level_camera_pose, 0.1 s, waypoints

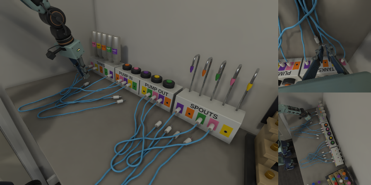R -261 307 660, 15 93 34, -90 -1 43, 12. Base. Camera 1227, 3 52 85, 100 -6 0
R435577415515593534410499543012 B500500500

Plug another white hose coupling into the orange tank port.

R436574417514593534409499541000
